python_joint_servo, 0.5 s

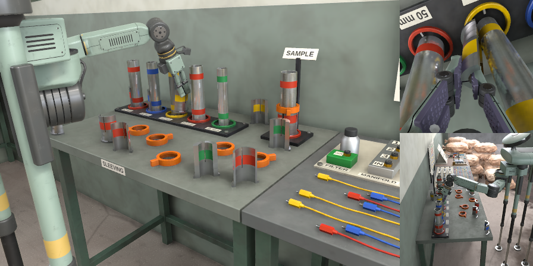R joints -69 98 81 100 92 77 -14, 803 159 108, 40 -1 -92, 30 95 12, 12. Torso joints 617. Base. Camera -152 -756 412, 71 62 -34, 65 -76 -5
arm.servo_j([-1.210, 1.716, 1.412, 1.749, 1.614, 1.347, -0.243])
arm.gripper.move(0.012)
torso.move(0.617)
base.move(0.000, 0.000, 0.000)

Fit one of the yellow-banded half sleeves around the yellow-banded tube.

arm.servo_j([-1.195, 1.749, 1.436, 1.767, 1.657, 1.362, -0.299])
arm.gripper.move(0.000)
